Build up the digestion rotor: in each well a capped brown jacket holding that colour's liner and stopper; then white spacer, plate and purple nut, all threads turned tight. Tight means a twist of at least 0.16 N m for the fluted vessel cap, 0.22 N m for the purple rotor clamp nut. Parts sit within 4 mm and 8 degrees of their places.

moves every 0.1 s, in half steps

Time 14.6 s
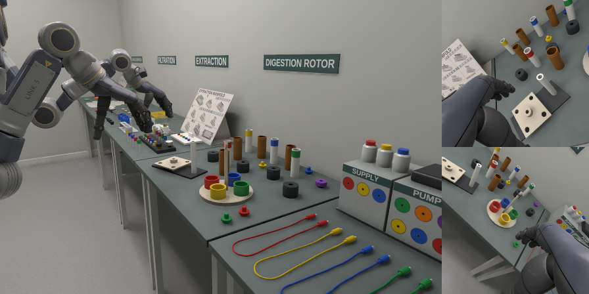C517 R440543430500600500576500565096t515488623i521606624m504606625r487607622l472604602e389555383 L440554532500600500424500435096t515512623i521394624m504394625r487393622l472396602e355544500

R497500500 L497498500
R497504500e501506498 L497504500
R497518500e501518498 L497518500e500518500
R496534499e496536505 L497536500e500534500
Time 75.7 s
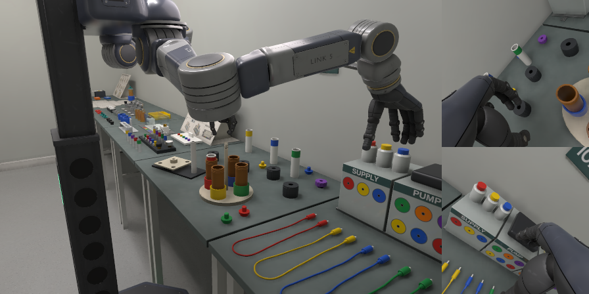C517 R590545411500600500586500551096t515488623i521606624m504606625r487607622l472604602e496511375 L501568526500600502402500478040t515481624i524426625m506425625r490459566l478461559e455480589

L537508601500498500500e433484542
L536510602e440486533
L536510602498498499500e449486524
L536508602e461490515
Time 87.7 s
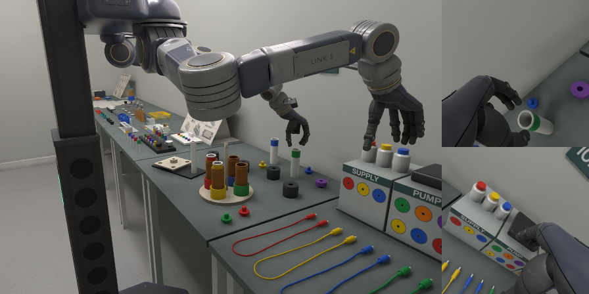C517 R590545410500600500586500551096t515488623i521606624m504606625r487607622l472604602e495511375 L573581532500600500408499462040t515481625i524426625m506425626r490460566l479461560e481503557

hold
hold
hold
hold
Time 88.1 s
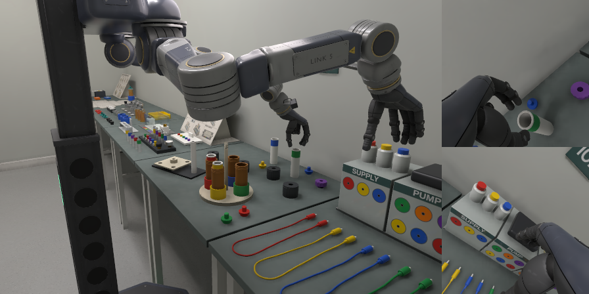C517 R590545410500600500586500551096t515488623i521606624m504606625r487607622l472604602e495511375 L573581532500600500408500462040t515481625i524426625m506425626r490460566l479461560e481504556

L497514500
L496530499t500495500i500504500m500505500
L496534499t500488500i500512500m500512500
L497528500t500494499i499502500m500503499l500500499
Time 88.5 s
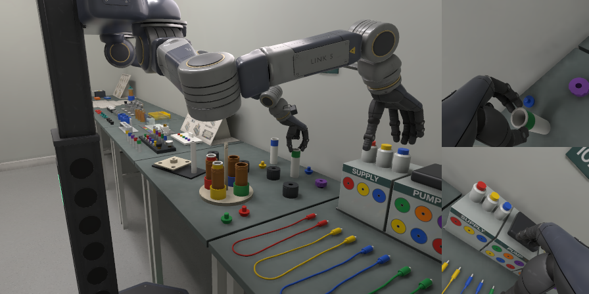C517 R590545410500600500586500551096t515488623i521606624m504606625r487607622l472604602e495511375 L573587532500600500408500462027t515475625i524432626m506432626r490460566l479461560e481507555

L497516500t500498500i500502500m500503500
Lt500493498i499503499m500504498r500499499
Lt501486496i499509498m500509497r500500498l500500498
Lt502478493i499512497m499512496r500500497l501500497
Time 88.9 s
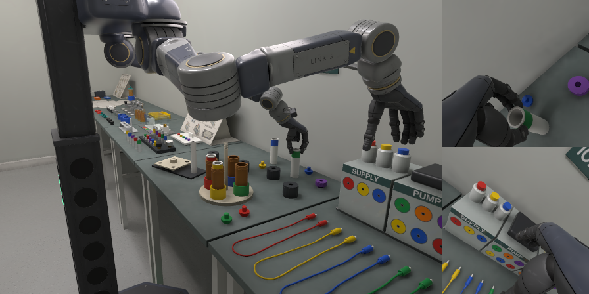C517 R590545410500600500586500551096t515488623i521606624m504606625r487607622l472604602e495511375 L573588531500600500408500462026t515474624i524433625m506433625r490460565l479461558e481509554

L496498499r500500497
Lr500500497l501500498
L497494500i498510497m500511496r500500497l500500498
L496472499r500500497l500500498
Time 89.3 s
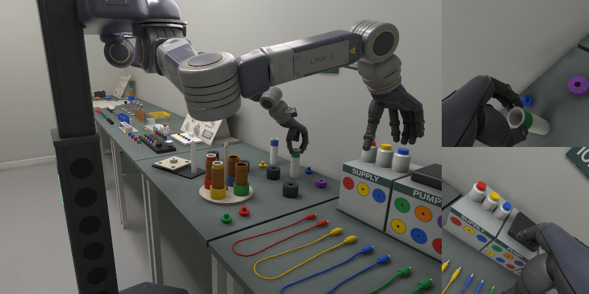C517 R590545410500600500586500551096t515488623i521606624m504606625r487607622l472604602e495511375 L573587531500600500408500462025t515473624i524434625m506433625r491460561l479461555e481509554

L491444496e501464516
L480420487r500500497l500499498e496444525
L467406480e494436528
L454406468e491438526
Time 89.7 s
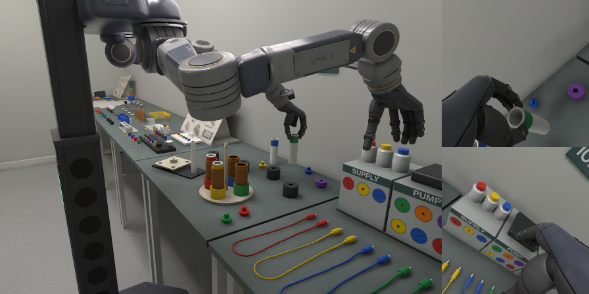C517 R590545410500600500586500551096t515488623i521606624m504606625r487607622l472604602e495511375 L568570528501600500408500462025t515473624i524434625m506433625r491460558l479460553e480497560

L443418459t501479494r499499499l500499498e491444518
L436428452e488444513
L430436447e491448506
L423446442r500498499l500499499e493456500
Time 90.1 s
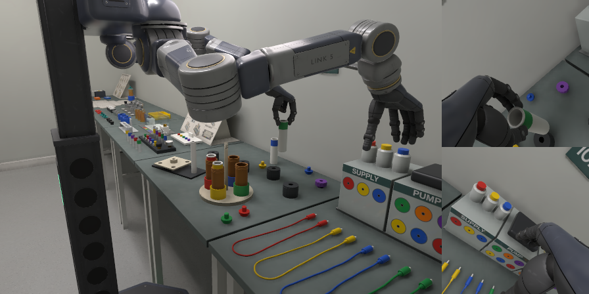C517 R590545410500600500586500551096t515488623i521606624m504606625r487607622l472604602e496511375 L554555517501600500408501462025t515473624i524434625m506433625r490459557l478459551e477485564

L420454440e495462494
L419462438e497466488
L418468436e502474481
L415480433e505482476
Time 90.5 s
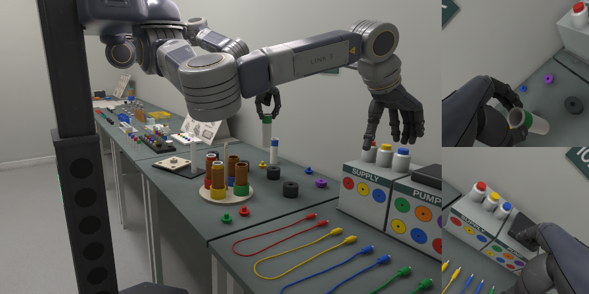C517 R590545410500600500586500551096t515488623i521606624m504606625r487607622l472604602e496511375 L540548505501600500408501462025t515473624i524434625m506433625r490458556l478458551e476477562

L414494435e510488467
L417512437e515498461
L422528441e518510456
L438536456e517518460
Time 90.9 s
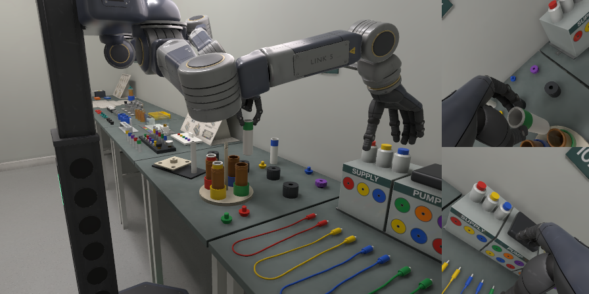C517 R590545410500600500586500551096t515488623i521606624m504606625r487607622l472604602e496511375 L520552490500600500408500462025t515474624i524434625m506433625r490458556l478458551e479476554

L459532471e513518472
L478518486
hold
L496500502
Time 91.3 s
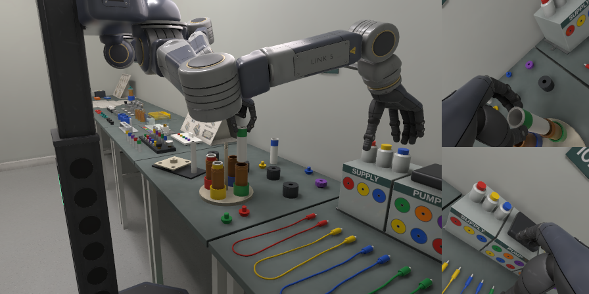C517 R590545410500600500586500551096t515488623i521606624m504606625r487607622l472604602e496511375 L517555487500600500408500462025t515473624i524434625m506433625r490458556l478458551e481478551

hold
hold
hold
L497506498500498500500
L498516496503498500500
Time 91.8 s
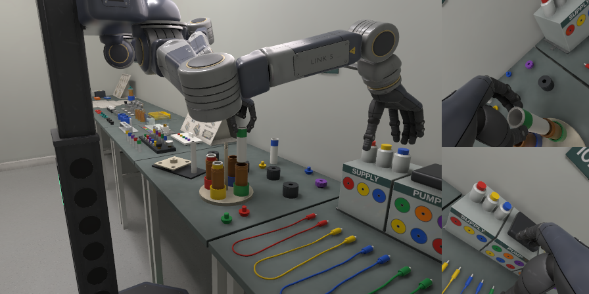C517 R590545410500600500586500551096t515488623i521606624m504606625r487607622l472604602e496511375 L517556487500600500408500461025t515473624i524434625m506433625r490458556l478458551e481479550

L498522499
L497524500
L497536500e506518492
L497548500e507524490
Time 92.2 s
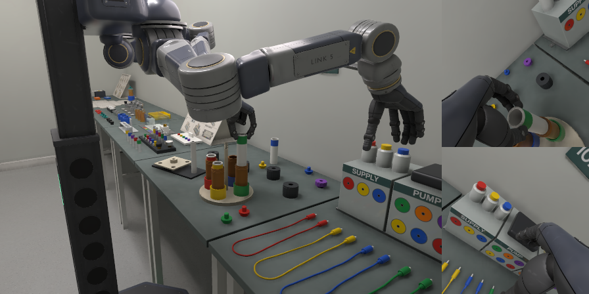C517 R590545410500600500586500551096t515488623i521606624m504606625r487607622l472604602e496511375 L517562487500600501408500461025t515473624i524434625m506433625r490458556l478458551e482482548

L497554500e508532486
L497556500e507536490
L497556500e506536492
L497554500e506536489
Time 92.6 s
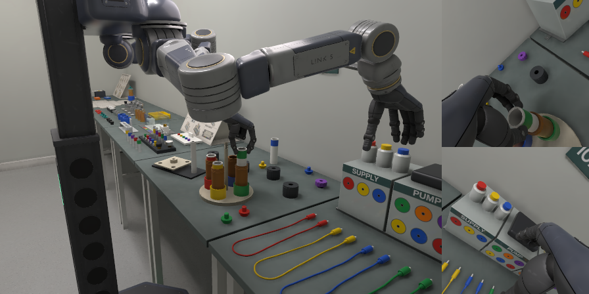C517 R590545410500600500586500551096t515488623i521606624m504606625r487607622l472604602e496511375 L517573487500600501408500461025t515473624i524434625m506433625r490458556l478458551e484490546

L497544500e504528488
L496532502e502520494
L497516500e501512498
L497504500e501502496
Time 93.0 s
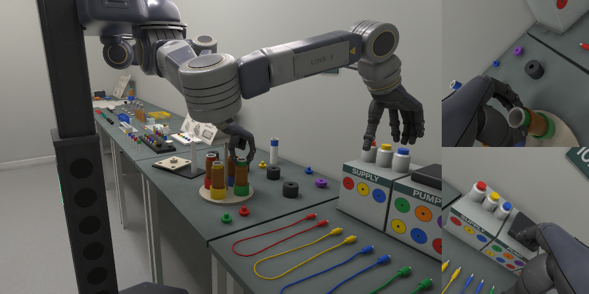C517 R590545410500600500586500551096t515488623i521606624m504606625r487607622l472604602e496511375 L517582487500600501408500461025t515473624i524434625m506433625r490458556l478458551e484494544

hold
hold
L497496500t501484496i499507498m500508497
L497494500t500495499i500502499m500503499
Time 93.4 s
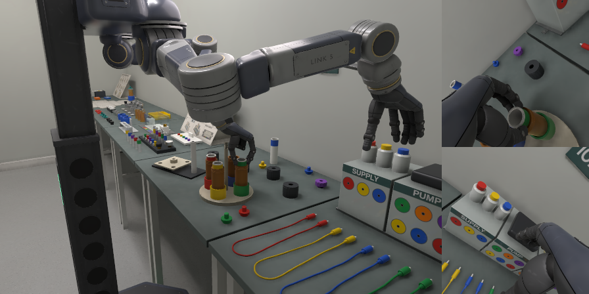C517 R590545410500600500586500551096t515488623i521606624m504606625r487607622l472604602e496511375 L517583487500600501408500461025t515474624i524434625m506433625r490458556l478458551e484494544

Lt500501500i500499500m500499500
Lt500502500i500498500m500498500
Lt500503500i500497500m500497500
Lt500504500i500496500m500496500
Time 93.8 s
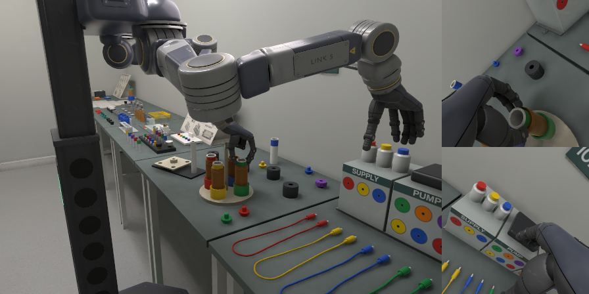C517 R590545410500600500586500551096t515488623i521606624m504606625r487607622l472604602e496511375 L517582486500600501408500461030t515476624i524432625m506430625r490458556l478458551e484494544

Li500496500r500500503l500502504
Lm500498500r500501504l500501503
L498494503r500502507l501502506
L498472503i500499500l500500503
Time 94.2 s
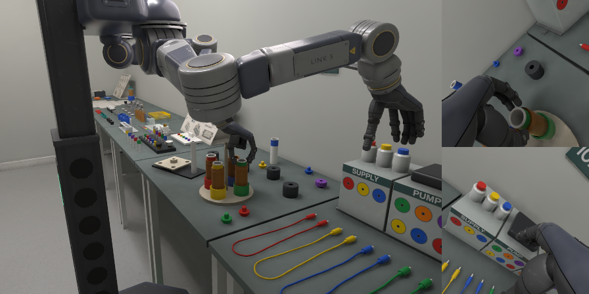C517 R590545410500600500586500551096t515488623i521606624m504606625r487607622l472604602e496511375 L517582487500600501408500461037t515480624i524428625m506427625r490459561l478460555e484494545

L500446507r500501505l500500503
L513432530r500500502l500500502e489456532
L525436554t500501500i500498500m500498500r500500502e481452556
L535460577e476468565
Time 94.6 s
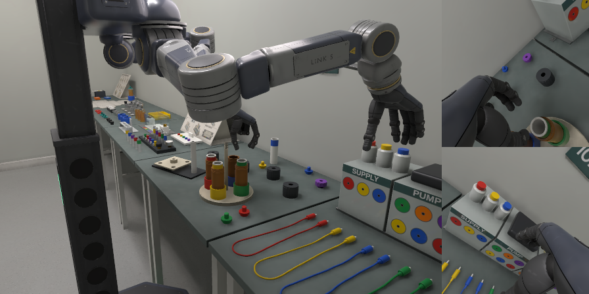C517 R590545410500600500586500551096t515488623i521606624m504606625r487607622l472604602e496511375 L520569493500600501408501461038t515480624i524427625m506427625r490460565l478460558e482485552

L541488591l500500501e472482569
L545504597e471496568
L548508596l501501501e471500561
L546510595e472502554
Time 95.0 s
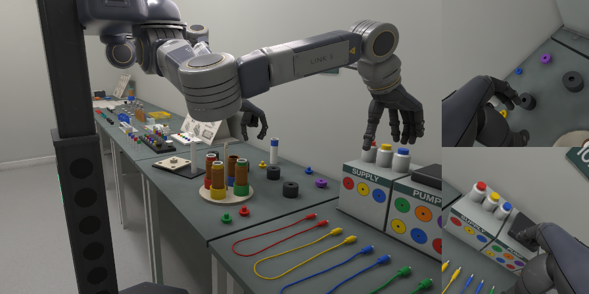C517 R590545411500600500586500551096t515488623i521606624m504606625r487607622l472604602e496511375 L529568510500600501408500461040t514480624i524425625m506425626r490460566l478460559e475483567

L544512594e472502547
L543512595498500499500e473506542
L545510597e474512541
L545510597e477512533
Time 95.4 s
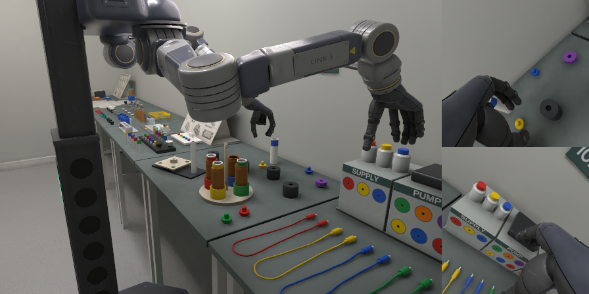C517 R590545410500600500586500551096t515488623i521606624m504606625r487607622l472604602e496511375 L540571534500600500408500461040t515481624i524425625m506425626r490460566l479461559e469484577

L543512595e483518525
L544512594e486522522
L544512594e490524517
L544516594e494528511
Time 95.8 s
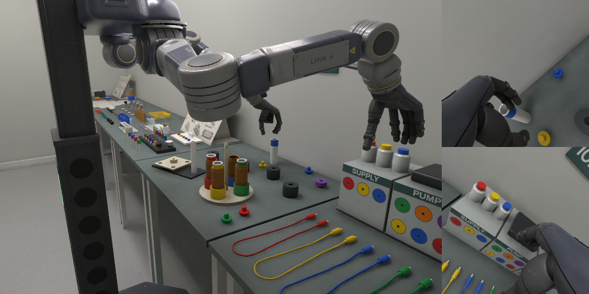C517 R590545410500600500586500551096t515488623i521606624m504606625r487607622l472604602e496511375 L549574552500600500408500461040t515481624i524425625m506425626r490460566l479461559e465488582

L541520589e497536508
L531524569e500538503
L519526544e505532496
L507518520
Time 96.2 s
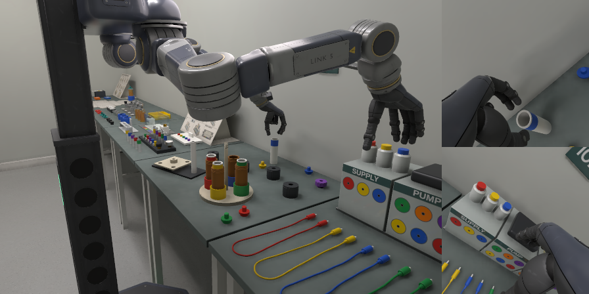C517 R590545411500600500586500551096t515488623i521606624m504606625r487607622l472604602e496511375 L558580570500600500408500461040t514481624i524425625m506425626r490460566l479461559e465495583

hold
hold
hold
L497514500500502500500
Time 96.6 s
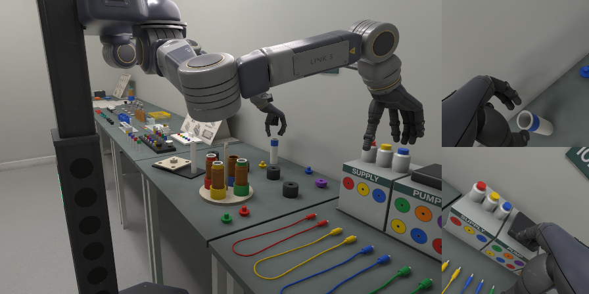C517 R590545410500600500586500551096t515488623i521606624m504606625r487607622l472604602e496511375 L558581571500600500408500461040t515481624i524425625m506425626r490460566l479461559e465496583

L497528500t500496500i500503500m500505500
L497534500t501488500i500511500m500512500
L497528500i500511500
L496518499t500496500i500504500m500506500
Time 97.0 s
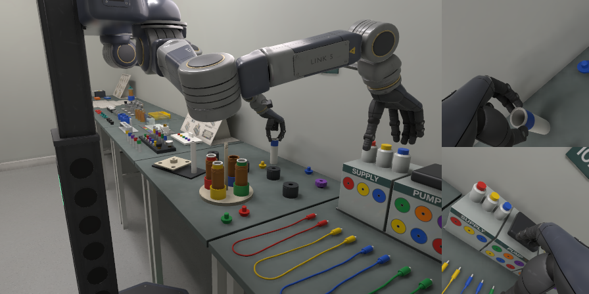C517 R590545410500600500586500551096t515488623i521606624m504606625r487607622l472604602e496511375 L559587571500600500408500462026t515474625i524433625m506433626r490460566l479461559e466500582

Lt500496499m500503499
Lt501487496i499504499m500506497r500499498l500500498
Lt502479494i498508498m500509496r500500497
Lt502478493i498510497m500511495r500500497l501500497
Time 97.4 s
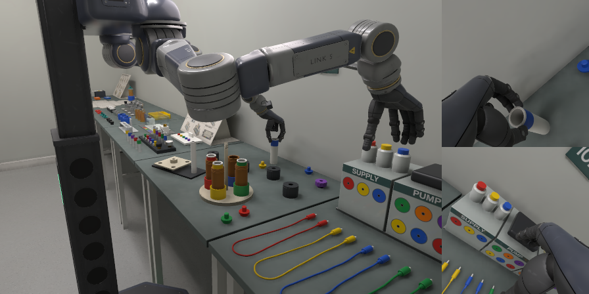C517 R590545410500600500586500551096t515488623i521606624m504606625r487607622l472604602e496511375 L559587571500600500408500462025t515473624i524433625m506433625r490460564l479461558e466501582

Lm499512496r500500497
L496498499i499510497r500500497l501499498
L494478498r500500497l500500498
L492450494r500500497l500500498e496466509
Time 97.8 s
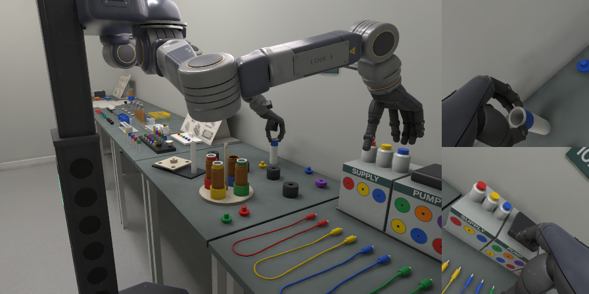C517 R590545410500600500586500551096t515488623i521606624m504606625r487607622l472604602e496511375 L558587570500600500408500462024t515473624i524433625m505434625r490460561l479460555e466500582

L486422485e491442508
L476410472r500499497l500499498e484434511
L464412458e479436512
L457418450e481436506
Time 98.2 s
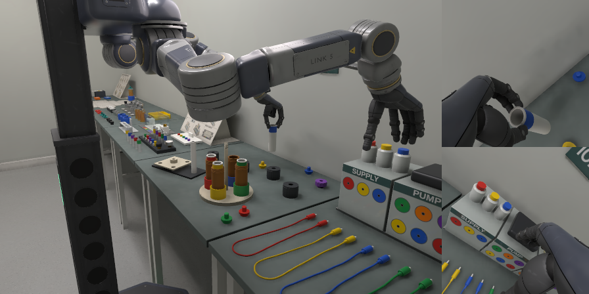C517 R590545410500600500586500551096t515488623i521606624m504606625r487607622l472604602e495511375 L554569564501600500408501462024t515473624i524433625m505434626r491459558l479460553e462486585

L452430441r499499499l500499499e484446501
L448440436e486446495
L443448429e490450490
L441454425t501479493r500499499l500499499e494458488
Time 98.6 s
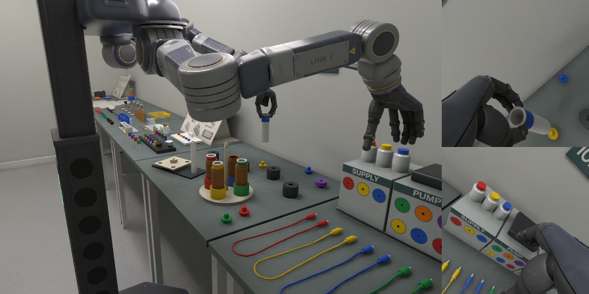C517 R590545410500600500586500551096t515488623i521606624m504606625r487607622l472604602e496511375 L543555550501600500408501462024t515473624i524433625m505434626r490459557l478459552e459474584

L440462424e498480493
L441466423e502492494
L439472421e509508494
L438478420e518514489
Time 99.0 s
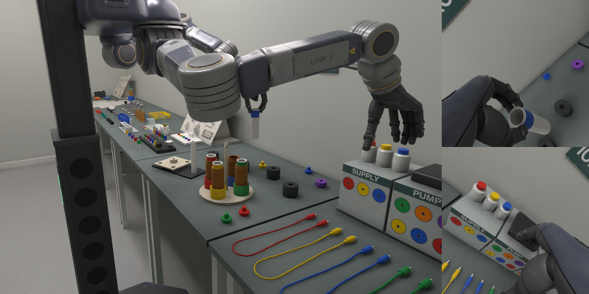C517 R590545410500600500586500551096t515488623i521606624m504606625r487607622l472604602e496511375 L531548533501600500408501462024t515473624i524433625m505434626r490458556l478458551e459471582

L438490420e527508478
L438502420498500499500e532500464
L436518422e538506456
L442530428e543514450
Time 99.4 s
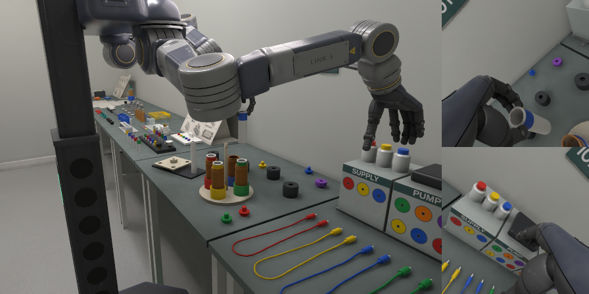C517 R590545410500600500586500551096t515488623i521606624m504606625r487607622l472604602e496511375 L518548516501600500408501462024t515473624i524433625m505434626r490458556l478458551e466472576

L454534445
L468530463
L483516482
L494504495
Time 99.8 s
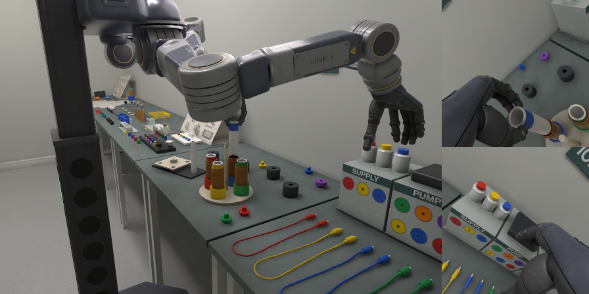C517 R590545410500600500586500551096t515488623i521606624m504606625r487607622l472604602e496511375 L511554507501600500408501462024t515473624i524433625m505434626r490458556l478458551e472476569

hold
hold
L497498500503498500500
hold
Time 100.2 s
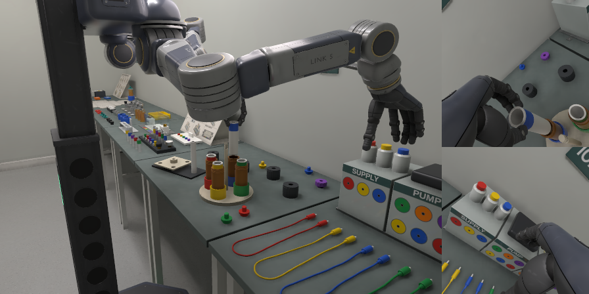C517 R590545410500600500586500551096t515488623i521606624m504606625r487607622l472604602e496511375 L511554507501600501408501461024t515473624i524433625m505434626r490458556l478458551e472476568

L497498500503500500500
hold
hold
L497506500501500498500
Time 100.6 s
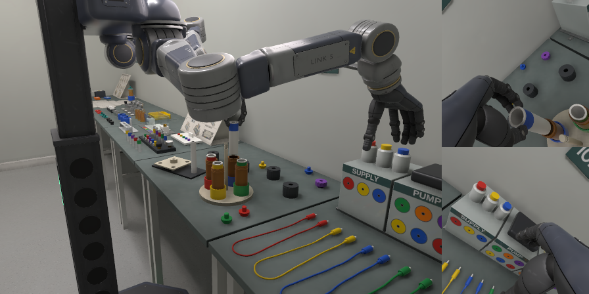C517 R590545410500600500586500551096t515488623i521606624m504606625r487607622l472604602e496511375 L511555507501600502408502461024t515473624i524433625m505434626r490458556l478458551e473476568

L497516500
L497522500
L497526500e507510490
L497536500
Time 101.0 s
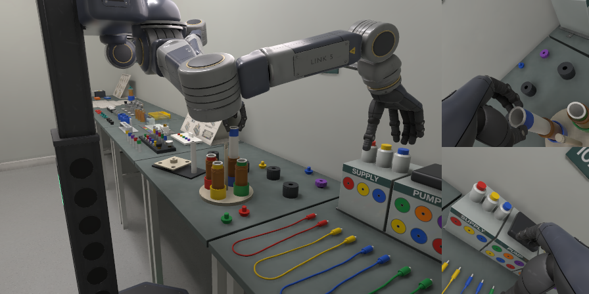C517 R590545410500600500586500551096t515488623i521606624m504606625r487607622l472604602e496511375 L511560507501600502408502461024t515473624i524433625m505434626r490458556l478458551e474478567

L497548500
L497556500
L497556500e514536485
L496556502e512532484
